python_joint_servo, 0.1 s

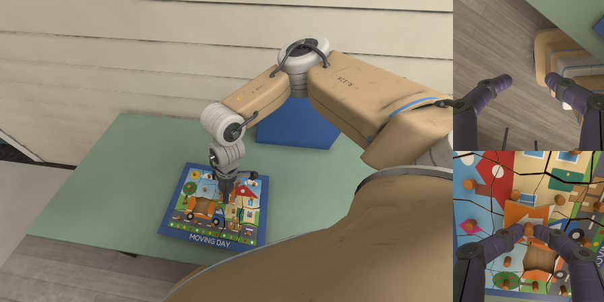R joints 88 21 -112 113 -70 -12 37, 303 -174 72, 0 0 -100, -81 58 0, 7, tips 0 -12 146, 0 12 147. L joints 143 41 -122 124 -73 34 -105, 319 289 327, 0 -1 -100, -4 -100 1, 35, tips 0 26 146, 0 -26 146. Torso joints 504. Base. Head -31 52. Camera 86 -39 627, 53 -32 -78, -52 -85 0
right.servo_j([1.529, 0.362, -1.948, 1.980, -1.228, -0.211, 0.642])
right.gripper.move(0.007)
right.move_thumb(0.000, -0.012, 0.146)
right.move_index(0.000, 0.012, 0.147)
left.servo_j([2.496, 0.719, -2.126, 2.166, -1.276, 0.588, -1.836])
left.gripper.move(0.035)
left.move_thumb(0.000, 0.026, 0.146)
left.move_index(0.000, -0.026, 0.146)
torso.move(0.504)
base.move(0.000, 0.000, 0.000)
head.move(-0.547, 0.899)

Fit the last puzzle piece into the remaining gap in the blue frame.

right.servo_j([1.511, 0.180, -1.902, 1.787, -1.246, -0.154, 0.727])
right.gripper.move(0.000)
right.move_thumb(0.000, -0.007, 0.144)
right.move_index(0.000, 0.004, 0.144)
left.servo_j([2.496, 0.721, -2.126, 2.166, -1.276, 0.589, -1.836])
left.gripper.move(0.036)
left.move_thumb(0.000, 0.027, 0.146)
